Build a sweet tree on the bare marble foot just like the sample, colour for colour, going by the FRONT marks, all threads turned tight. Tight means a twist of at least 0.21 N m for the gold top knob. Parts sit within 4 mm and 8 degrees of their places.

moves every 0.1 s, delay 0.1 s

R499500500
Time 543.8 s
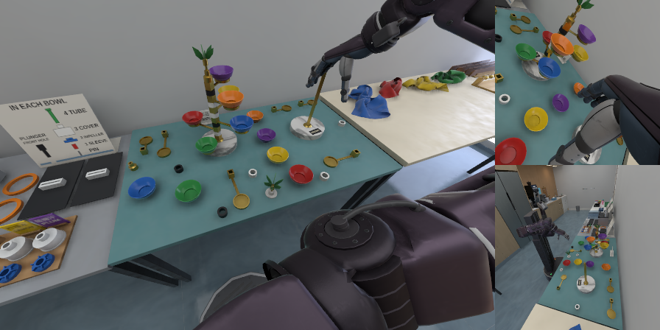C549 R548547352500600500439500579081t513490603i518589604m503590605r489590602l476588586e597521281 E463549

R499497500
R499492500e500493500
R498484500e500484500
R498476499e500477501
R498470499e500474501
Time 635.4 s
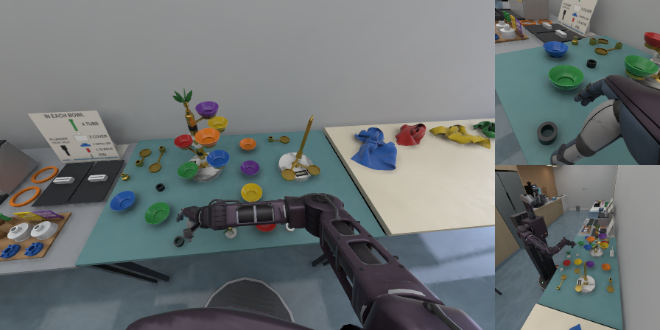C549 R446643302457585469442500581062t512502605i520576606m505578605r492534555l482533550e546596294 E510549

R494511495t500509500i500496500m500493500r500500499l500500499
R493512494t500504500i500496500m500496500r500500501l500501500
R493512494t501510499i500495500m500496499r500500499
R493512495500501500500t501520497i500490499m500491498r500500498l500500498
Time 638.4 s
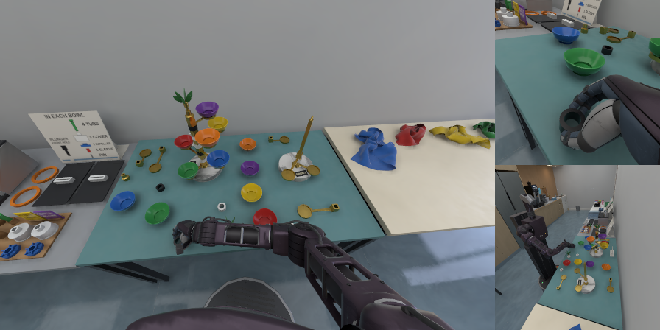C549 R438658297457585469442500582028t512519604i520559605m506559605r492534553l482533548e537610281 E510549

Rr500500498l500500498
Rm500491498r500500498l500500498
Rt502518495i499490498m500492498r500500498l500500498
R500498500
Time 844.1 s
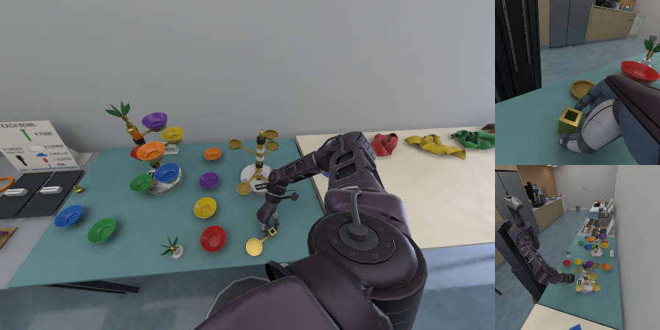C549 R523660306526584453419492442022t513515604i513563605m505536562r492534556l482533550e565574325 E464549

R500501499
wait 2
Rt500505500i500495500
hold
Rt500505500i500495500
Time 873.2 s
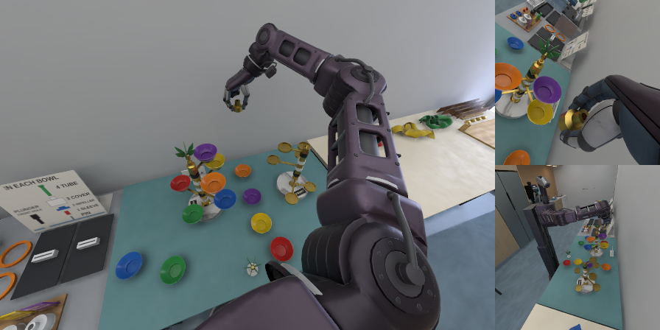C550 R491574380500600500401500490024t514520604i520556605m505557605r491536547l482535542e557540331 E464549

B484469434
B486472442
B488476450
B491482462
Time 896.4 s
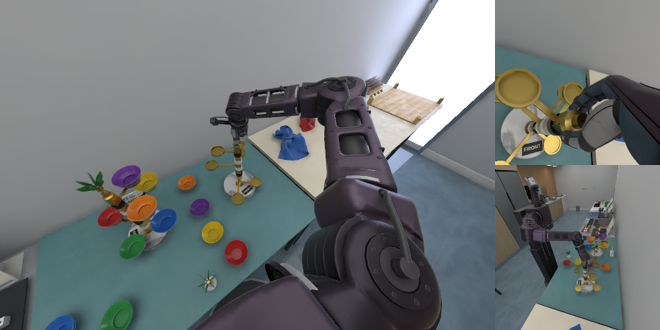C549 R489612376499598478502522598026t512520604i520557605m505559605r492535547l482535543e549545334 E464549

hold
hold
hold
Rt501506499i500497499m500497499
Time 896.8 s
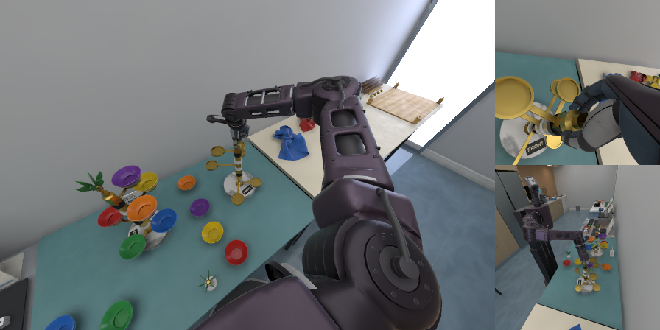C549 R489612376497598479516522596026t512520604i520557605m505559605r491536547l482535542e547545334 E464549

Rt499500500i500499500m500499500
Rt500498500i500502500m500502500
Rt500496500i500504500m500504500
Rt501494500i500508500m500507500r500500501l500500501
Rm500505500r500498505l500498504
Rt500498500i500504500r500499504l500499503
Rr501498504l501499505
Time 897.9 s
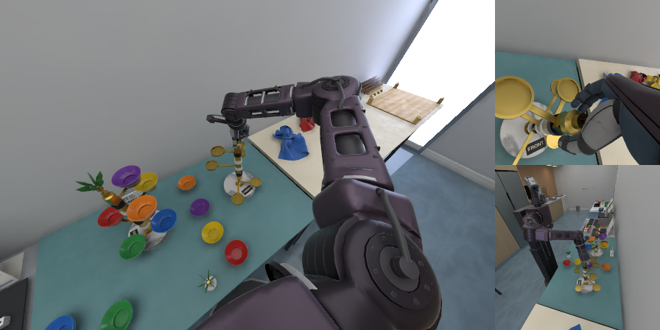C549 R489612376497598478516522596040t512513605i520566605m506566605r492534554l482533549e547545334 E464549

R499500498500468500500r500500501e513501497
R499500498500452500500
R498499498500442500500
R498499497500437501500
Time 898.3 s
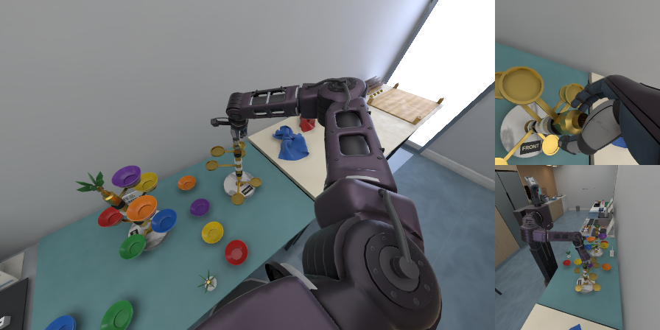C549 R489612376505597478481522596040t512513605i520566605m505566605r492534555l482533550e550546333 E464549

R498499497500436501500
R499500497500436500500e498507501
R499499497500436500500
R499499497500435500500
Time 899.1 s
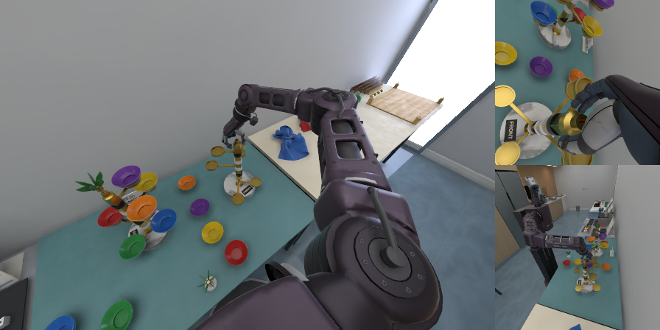C549 R489612375522598503404522483040t512513605i520566605m505566605r492534556l482533550e547553334 E464549

hold
hold
hold
Rt500505500i500495500m500496500
hold
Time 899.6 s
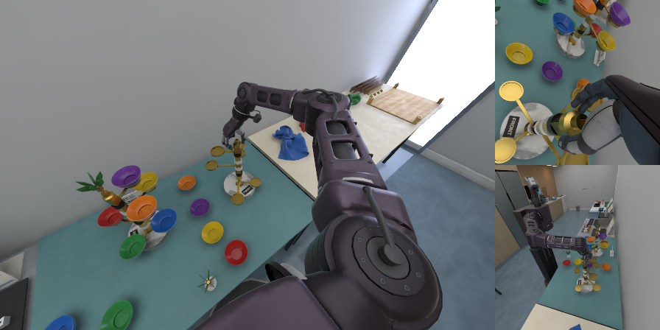C549 R489612375521598506407522470040t512513605i520566605m505566605r492534556l482533550e545554335 E464549

Rt500505500i500495500m500496501
Rt500502500i500495500m500496501
Rt500499500m500495500
Rt501504499i500499499m500499499
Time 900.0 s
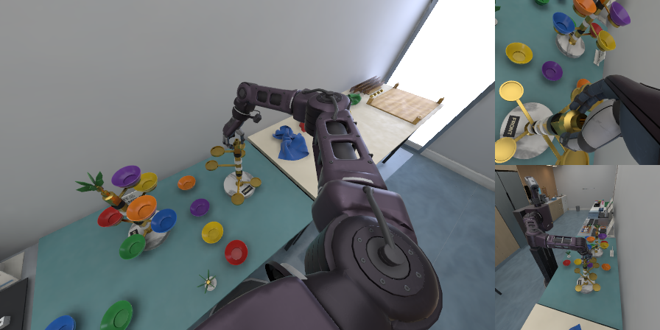C549 R489612375521598506407522470031t512517605i520560605m505561606r492534556l482533550e545554335 E464549

Rt501510498i499497499m500498498r500500498l500500498
Rt501515497i499495499m500496498
Rr500500497l501500498
Rt501513497i500494499m500494499l501501498
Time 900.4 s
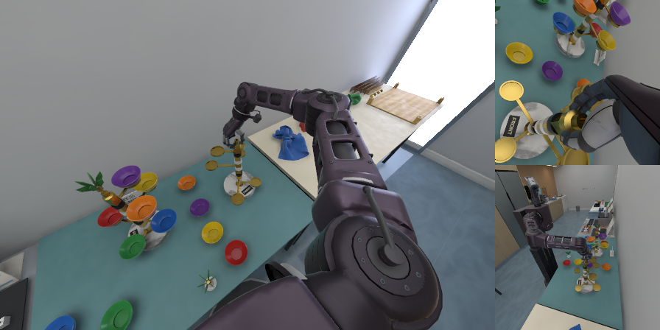C549 R489612375521598506407522470027t513519604i520558605m505559605r492534554l482533548e545554335 E464549

R499499498501506500500r500500498
R499499498501517500500t500513497r500500498l500500498
R499499499500532499500r500500498l500500498e515492497
R499499500500548499500
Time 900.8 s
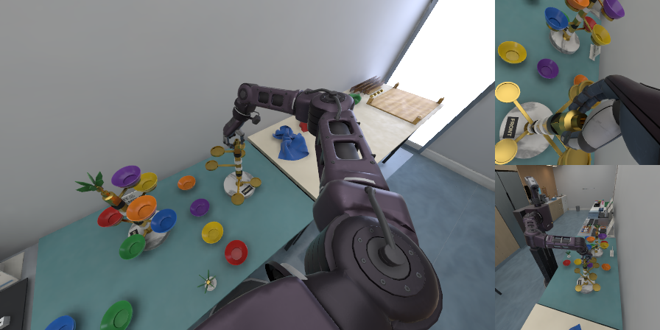C550 R489612375522598504404522482026t511519604i520557605m506559605r492534551l482534546e547553334 E464549

R499499501500559500500t503513497r500500498l500500498
R499499501501564500500t504512498m499496499r500501498e515486495
R500499501500564501500t504513497m499495498l500501498
R500499500500564500500r500501498
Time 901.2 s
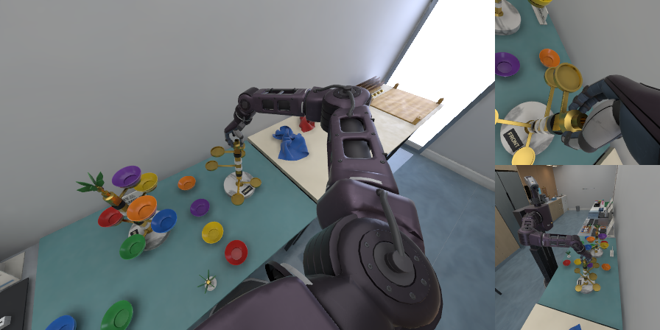C549 R489612376520597489417523550026t511519604i521557605m505559605r492534549l482534544e553549333 E464549

R501499500500565500500i499494499m500495499
R501499500500564500500r500501499e485491504
R501499500500559500500
R501499499500547499500
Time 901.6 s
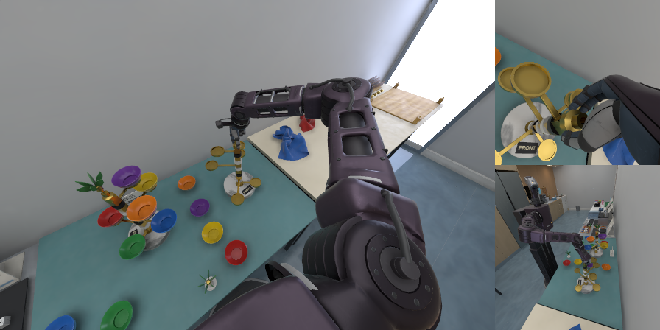C549 R489612376502597478488522597026t512520604i521557605m505559605r492536547l482535543e550545333 E464549

R500499499500532499500
hold
R500499499500506500500
hold
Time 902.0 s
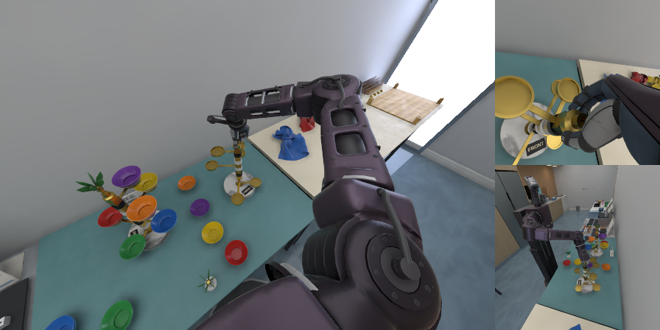C549 R489612376496598479515522596026t512520604i521557605m505559605r492536547l482535543e547545334 E464549

hold
Rt503509498i499495498m500497499
Rt501503500i500498500m500499500
Rt500499500i500501500m500501500
R499499498t500497500i500503500m500503500
Rt500496500i500505500m500505500
Rt501494500i500508500m500507500r500500503l500500502
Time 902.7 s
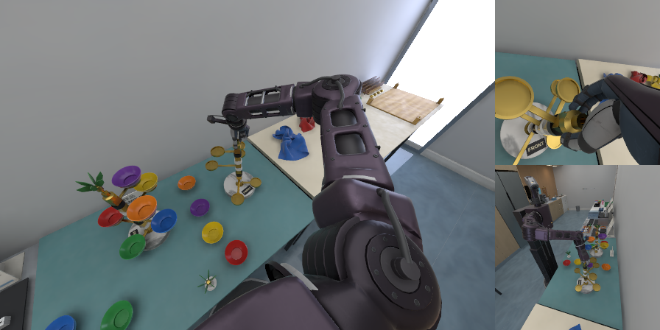C549 R489612376496598478515522596031t511517604i521559605m505561605r492536547l482535543e547545334 E464549

Rt501497500i499506500m500504500r500499503l500499502
Ri499503500r500499506l500498505
Rr500499504l500499503
Rr500500503
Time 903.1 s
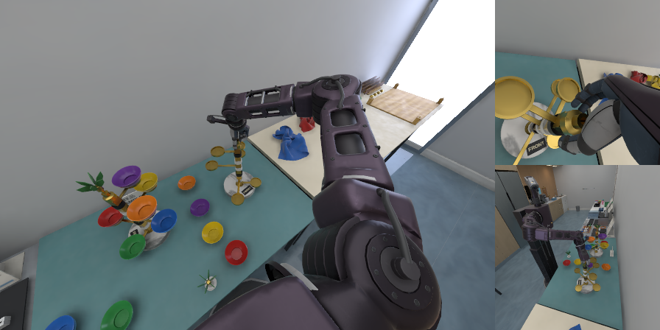C549 R489612376496598478516522596040t512513604i520566605m505566605r492534552l482533546e547545334 E464549

R500499499500498500500r500500502l500500501
R499499499500489500500
R499499498500476500500r500499502l501500503
R498500497500459500500l501500502e516502496
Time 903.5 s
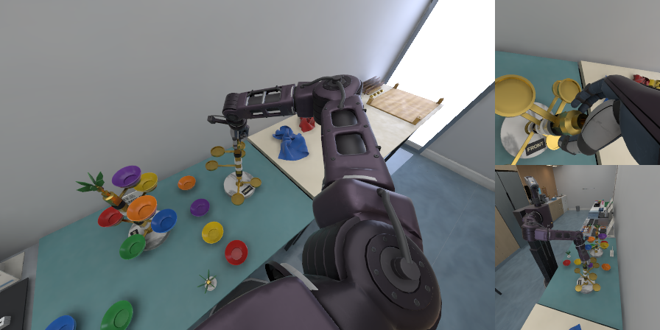C549 R489612376499597478503522597041t512513604i520566605m505566605r492534555l482533549e548545334 E464549

R498500497500446500500
R498499497500439500500
R498499498500437500500
R499499497500436500500
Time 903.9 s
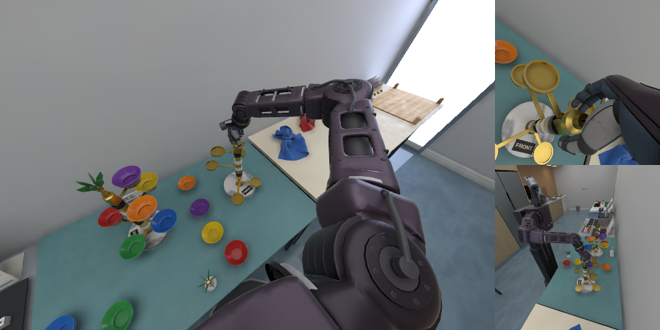C549 R489612375515597482437523574040t512513604i520566605m505566605r492533556l482533550e553547333 E464549

R499499497500436501500e495508502
R499499497500436501500
R499499497501438501500
R500499496501447501500
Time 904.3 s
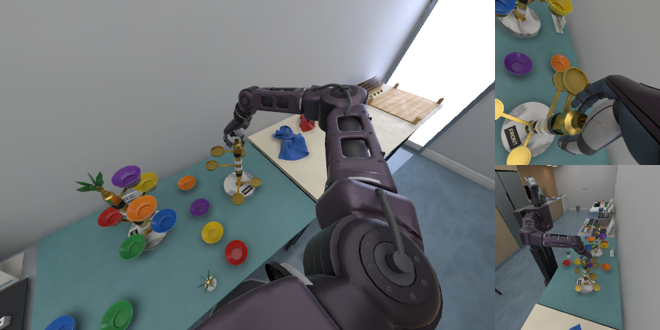C549 R489612375522597496404523515040t512513604i520566605m505566605r492533556l482533550e551549333 E464549

R500499497500459500500
R500499498500476500500
hold
hold
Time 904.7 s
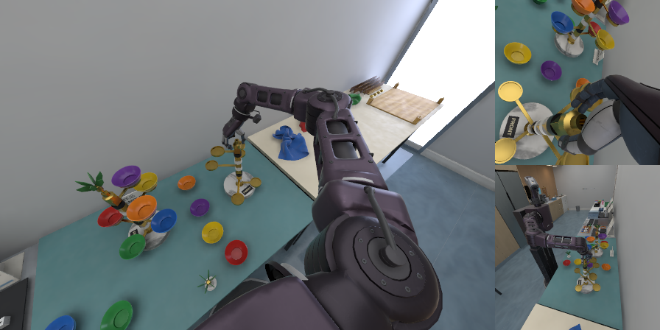C549 R489612375521598506407522470040t512513604i520566605m505566605r492533556l482533550e546553335 E464549

hold
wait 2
Rt500505500i500495500m500495500
hold
Rt500505500i500495500m500495500
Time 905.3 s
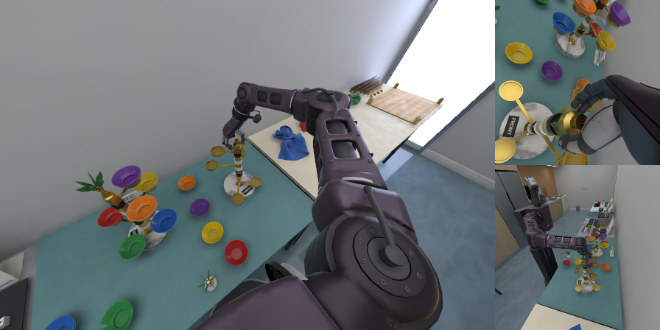C549 R489612375521598506407522470036t512515605i520563605m505563605r492533556l482533550e545553335 E464549

Rt500499500i500495500m500495500
Rt500503499i500499499m500499499r500500499
Rt501508498i500498499m500498499r500500498l500500499
Rt501514497i499496499m500497498r500500497l500500498
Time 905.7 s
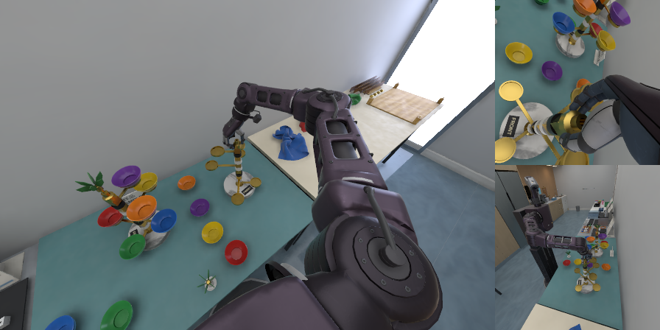C549 R489612375521598507407522470029t513517604i520559605m505559605r492533555l482533550e545553335 E464549

Rm500496499
Rt501513498i500495500m500495499r500500497l501500498
Ri500495499l501500498
Rr500500498
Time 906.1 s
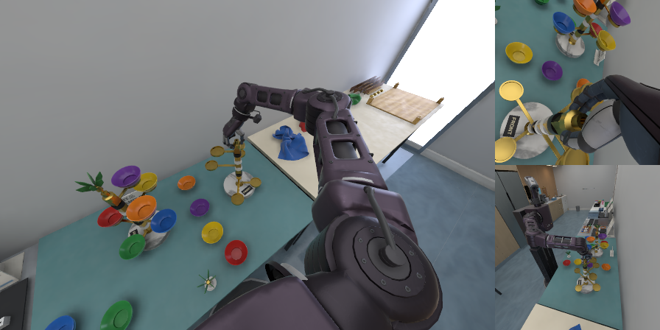C549 R489612375521598506407522470026t513519604i520557605m505558604r492533552l483533547e545553335 E464549

R499499498r500500498l500500498
R499499498500506500500r500500498l500500498
R499499499500517500500t500513497r500500498
R499499499500532499500e515493497
R499499500501548499500
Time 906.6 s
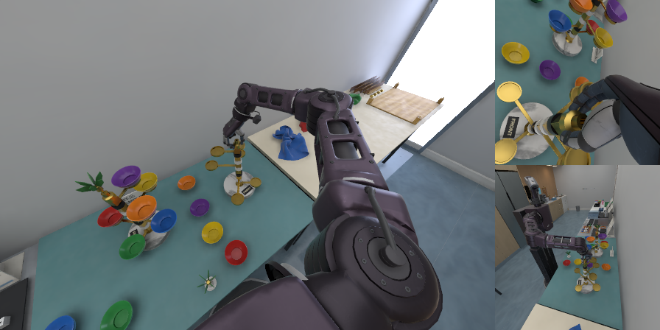C549 R489612375521598505405522477026t512519604i520556605m505558604r492533549l483533545e546553334 E464549

R499499501501558499500t502513497i499497499r499501499l500501499
R499500501500564500500e514485495
R500499501500564501500
R500499501500564501500
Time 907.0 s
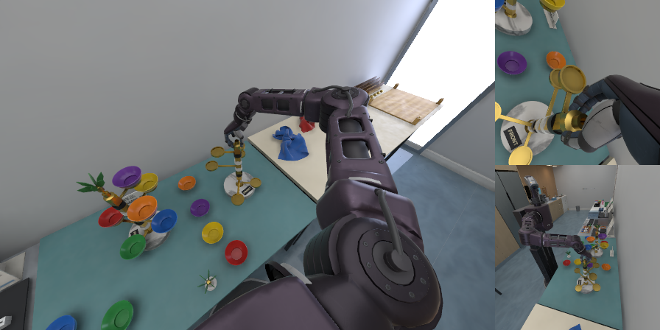C549 R489613375520597488417523550026t512519604i520557605m505558605r492534548l482534544e553547333 E464549

R501499500500564500500
R501500500500564500500e487492503
R501500500500559500500
R501499500500548500500
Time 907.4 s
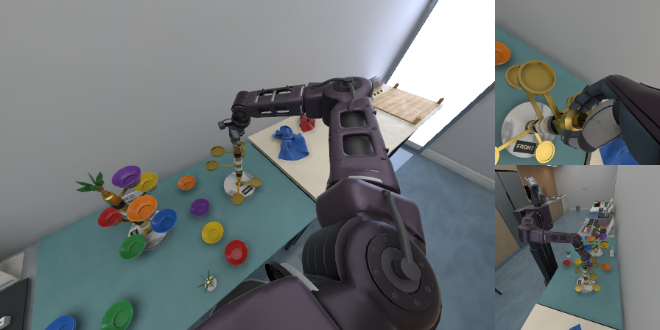C549 R489612376507597478470523593026t512520604i520558605m505559605r492534548l482534544e551545333 E464549

R501499499500532500500
R500499499500516499500
hold
hold
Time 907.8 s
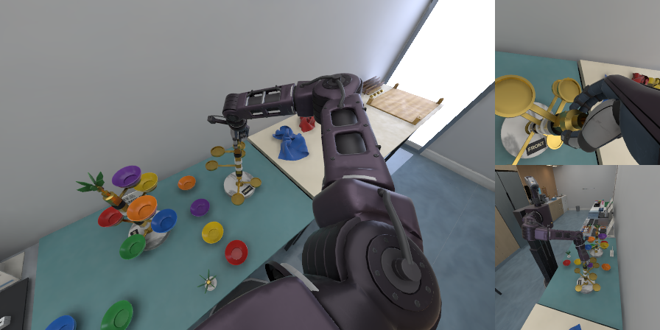C549 R489612376496598478515522596026t512520604i520558605m505559605r492534548l482534544e547544334 E464549

hold
Rt501506499i500497500m500497499
Rt499500500i500499500m500499500
Rt500498500i500502500m500502500
Rt500496500i500504500m500504500
Rt500495500i500507500m500506500r500500502l500500501
Rr500499502l500500503
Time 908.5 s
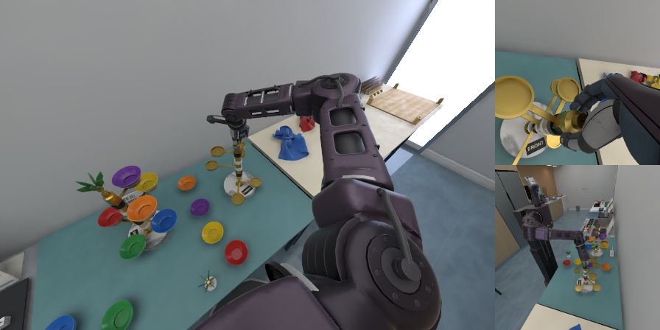C549 R489612376497597478515522596034t512516604i520562605m505563605r492534548l482534544e546544334 E464549

Rr500500504l500499502
Rt501499500r500500503l501498503
Rl501498503
Rr500500502
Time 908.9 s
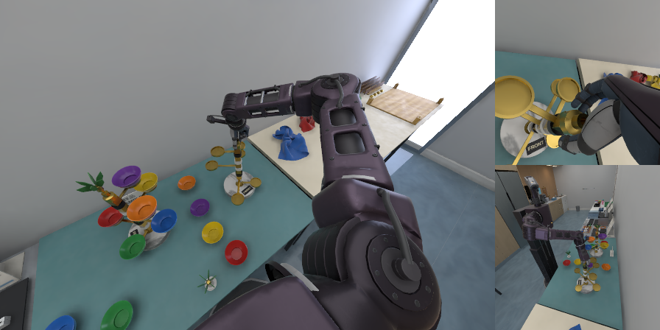C549 R489612376497597478515522596040t512513604i520565605m505566605r492533552l482533547e546544334 E464549

R500499498500494500500
R499499498500483500500r500500502
R499500498500467500500l500501501e513501497
R498500498500452500500
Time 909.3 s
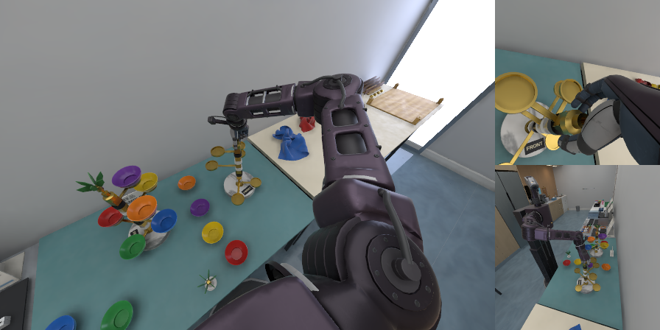C549 R489612376501597477496523597040t513513604i520565605m505566605r492533554l482532549e548544334 E464549

R498499498500442501500r500500501
R498499497500438501500e513506497
R499499497500436501500
R499499497500436500500
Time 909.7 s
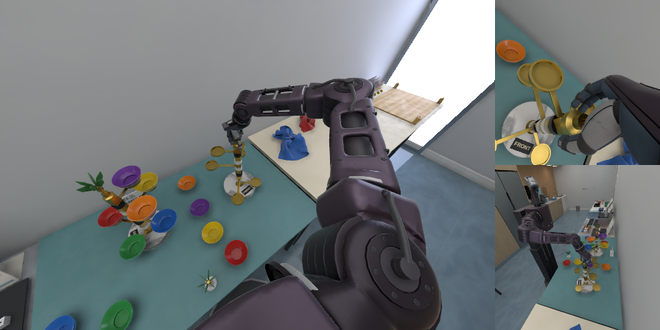C549 R489612375515597482437523574040t513513604i520565605m505566605r492533555l482533550e552546333 E464549

R499500497500436500500
R499500497501436500500
R499500497500442501500
R500499497500453501500e482508505
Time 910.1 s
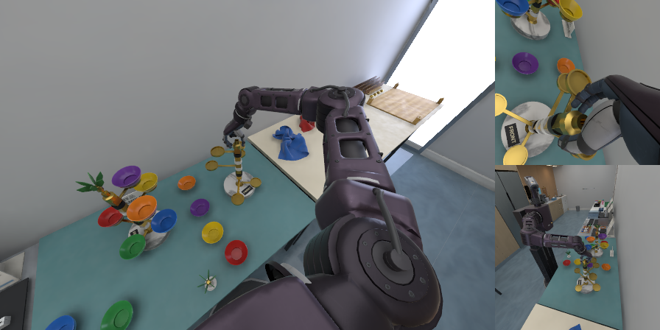C549 R489613375523597499403523506040t513513604i520565605m505566605r492533555l482533550e551550333 E464549

R500499497500468501500
R500499498501483500500
R500499498
hold
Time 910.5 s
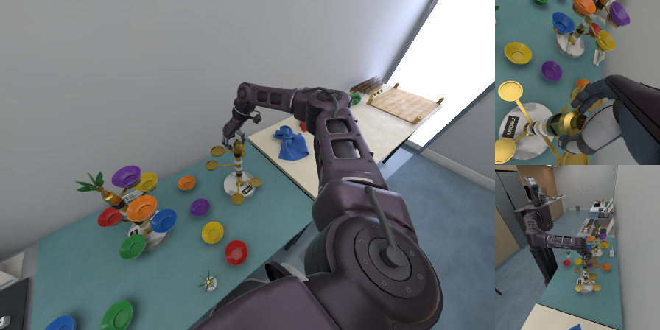C549 R489612375521598507407522469040t513513604i520565605m505566605r492533555l482533550e545552335 E464549

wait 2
Rt500505500i500495500m500496500
hold
Rt500505500m500496500
Rt500499500i500496500m500496500
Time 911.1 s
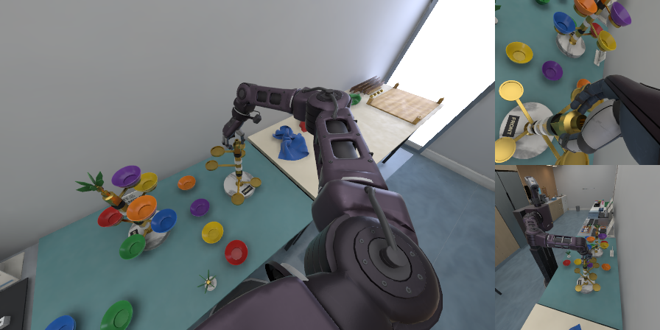C549 R489612375521598507407522469034t513516605i520562605m505563605r492533555l482533550e545552335 E464549

Rm500496501
Rt500504499i500501500m500499500
Rt500510499i500498500m500498499r500501498l500500499
Rt501515497i499496499m500496498r500500497l500500498
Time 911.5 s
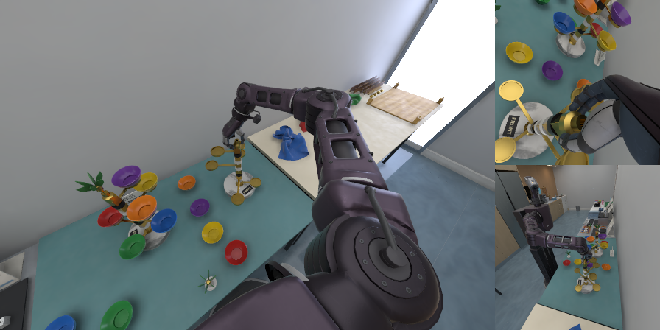C549 R489612375521598507407522469030t513516604i520559605m505559605r492533555l482533550e545552335 E464549

Rt501515497i499495499
Rt501514497i499495499m500494498r500500498l501500498
R499498498500502500500r500500498l501501498
R499499499500512500500i500495499r500500498
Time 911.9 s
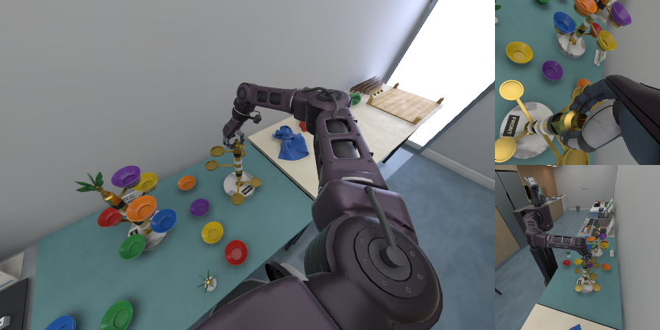C549 R489612375521598507407522469027t513519604i519558605m505559605r492534552l482533547e545552335 E464549

R499499499500524500500r500500498l500500498
R499499500500541500500r500500498l500500498e516491495
R499499500500554499500
R499499501500562500500t502514497r500501498l500501498
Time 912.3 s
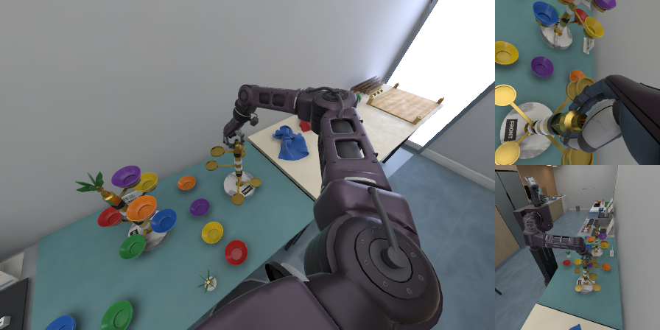C549 R489612375522597501403522495027t512519604i520557605m505559605r492533550l482533545e549551334 E464549

R499499501500564500500
R500499501500565500500
R500499500500564500500e496487500
R501499500501564500500t503513497r499501499l500501499
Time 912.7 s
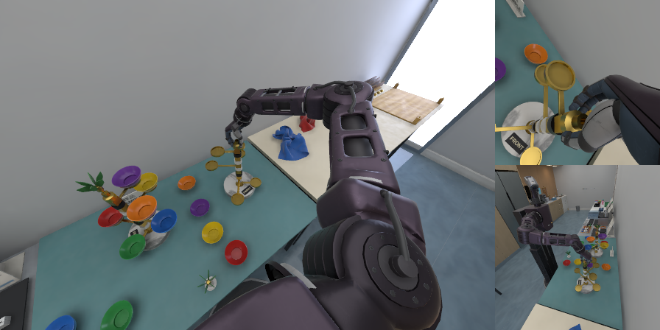C549 R489613375516597484429523567026t511519604i520557605m505559605r492534548l482534543e553547333 E464549

R501499500501562500500
R501499499500554499500e482495504
R501499499500541499500
R501499499500524499500
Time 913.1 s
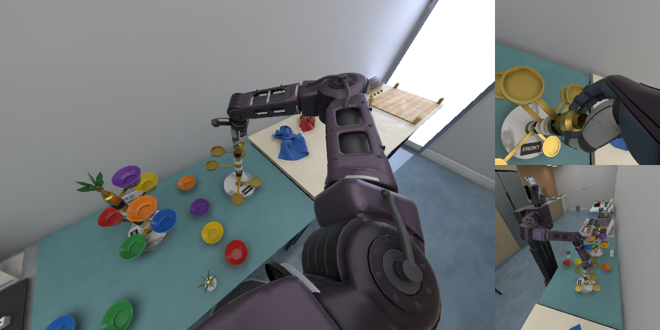C549 R489613376500597478495522597026t511520604i520558605m505559605r491535547l482535542e548543334 E464549

hold
Rt504513497r500501500
hold
hold
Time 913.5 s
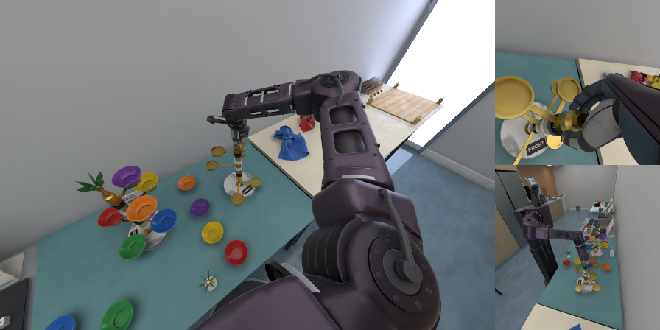C549 R489613376496598478516522596026t512520604i520558605m505559605r491536547l482535542e546543334 E464549

Rt501507499i499497500m500497500
R499499498t499500500i500499500m500501500r500499500
Rt499498500i500502500m500502500
Rt500496500i500504500m500504500
Rt500494500i500506500m500505500r500500501l500499501
Ri500505500m500505500r500499505l500499503
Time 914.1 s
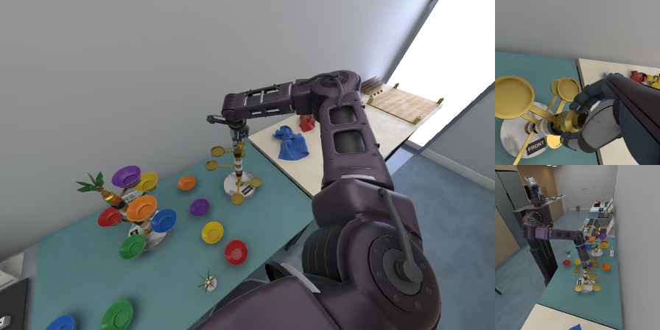C549 R489612376496598478516522596031t512517604i520560605m505562605r491535547l482535542e546543334 E464549

Rt500498500m500502500l500498505
Rl500500503
Rt501500500r500500502l500500501
Rr500500502l500500501
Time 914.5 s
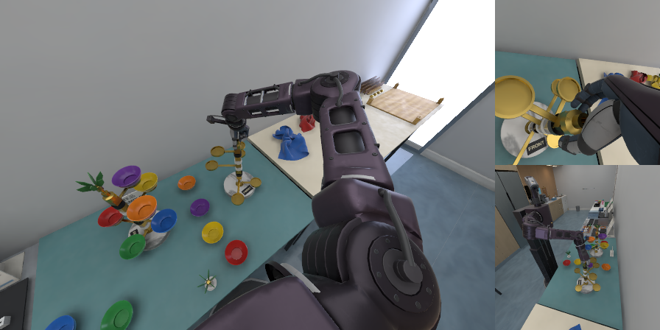C549 R489613376496597478516522596040t512513604i520565605m505566605r492534552l481534547e546543334 E464549

R500499499500494500500
R499499499500483500500r500500502
R499499498500468500500l501500501e513500497
R498499497500452500500r500500502l501500501
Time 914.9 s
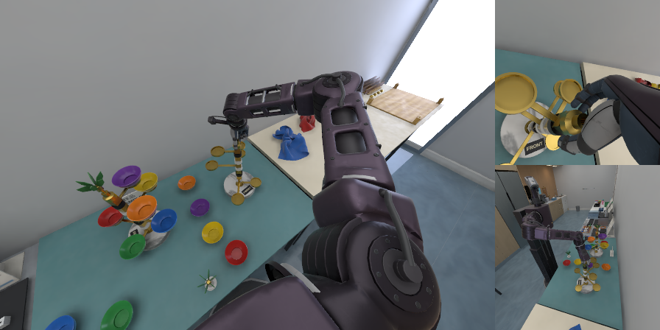C549 R489613376499597478503522597040t513513605i520565605m505566605r492534554l481534548e547543334 E464549

R498499497500441500500r500500501l500500501
R498500497500437500500l500500501
R498499498500436501500
R499499497500436501500
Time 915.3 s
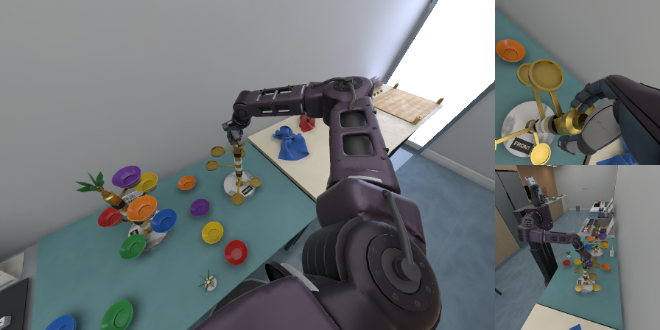C549 R489613375517597484431523568040t513513605i520565605m505566605r492534555l482533549e553546333 E464549

R499499497500435501500l500500501
R499500496500435500500e485512504
R499500497501442500500e481509505
R499499497501452501500l501499500
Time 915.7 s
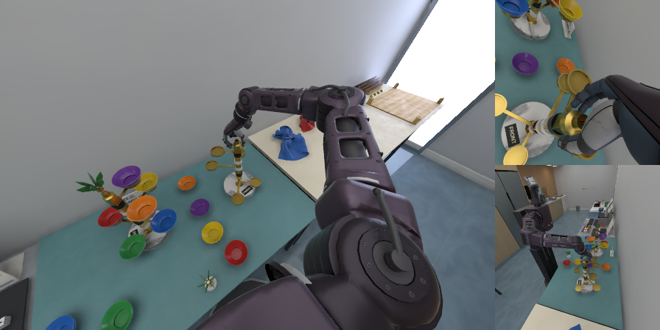C549 R489613375523597498403523505040t513513605i520565605m505566605r492534555l482533550e550550334 E464549

R500499497500469501500
R500499497500484500500
hold
R500499499
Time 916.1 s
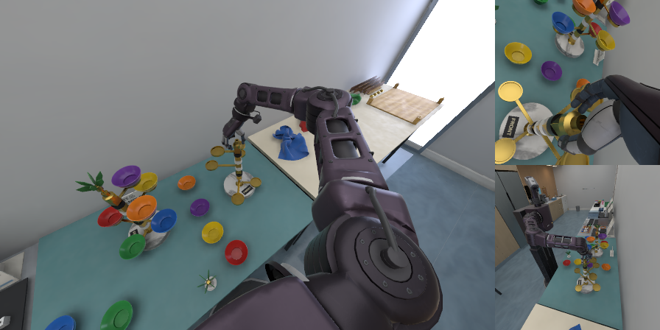C549 R489612375521598507407522470040t513513605i520565605m505566605r492534556l482533550e545552335 E464549

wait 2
Rt500505500i500495500m500495500
hold
Rt500505500i500495500m500495500
Rt500499500i500496500m500495500
